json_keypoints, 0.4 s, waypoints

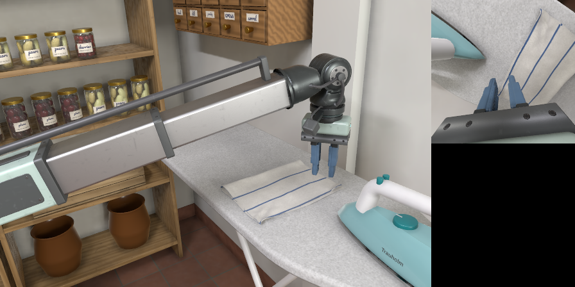R 910 -234 973, 1 0 -100, -58 81 0, 24. Camera 351 -771 1371, 44 81 -40, 87 -50 -6
{"arm": {"points": [909.6, -234.7, 1093.4, 923.3, -252.4, 973.4, 897.4, -216.4, 973.3]}}

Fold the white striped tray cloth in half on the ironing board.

{"arm": {"points": [861.9, -243.1, 1131.5, 875.1, -260.8, 1011.5, 849.2, -224.8, 1011.6]}}
